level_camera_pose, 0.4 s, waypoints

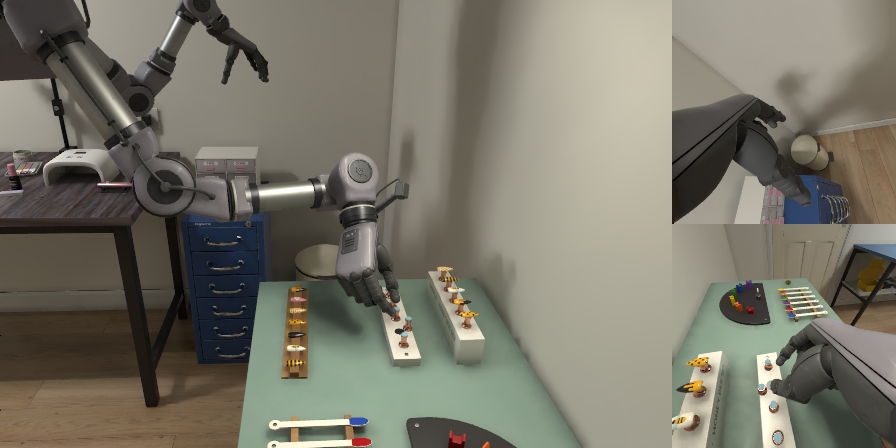R 99 458 685, 50 86 -13, -43 11 -90, 10, tips 15 29 124, 22 65 126, 5 44 74, -11 40 66, -27 38 59. L -249 215 1418, 0 100 0, -87 0 -50, 96, tips 15 12 123, 26 -105 124, 5 -106 125, -16 -106 122, -40 -102 103. Base. Camera 1331, 1 42 91, 100 -2 0
R525615421550586487457511410010t500500500i500500500m500500500r500500500l500500500 L438554604500600500413500450096t500500500i500500500m500500500r500500500l500500500 B500500500

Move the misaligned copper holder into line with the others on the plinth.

R527616424546587481447510416011l500500499 L438554605500600500413500450096
